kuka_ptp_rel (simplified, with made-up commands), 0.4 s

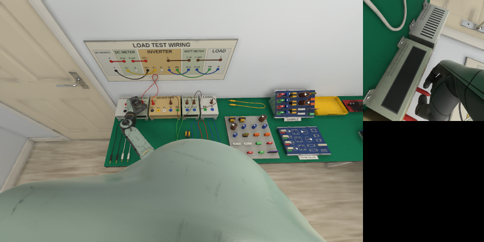R joints -56 17 63 -79 -40 8, 597 430 77, 87 -38 -31, 40 92 -2, 9, tips 22 37 128, 23 77 131, 8 52 83, -14 50 73. Torso joints 727. Base. Head 15 61. Camera 93 17 888, 46 12 -88, 26 -97 0

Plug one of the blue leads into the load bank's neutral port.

PTP_REL {A1 -3.73, A2 -1.63, A3 5.40, A4 3.60, A5 -4.46, A6 -4.16}
GRIP(7.8)
SET_middle({middle_x 0.0, middle_y 0.3, middle_z 3.5})
SET_ring({ring_x 0.0, ring_y -2.6, ring_z 5.6})
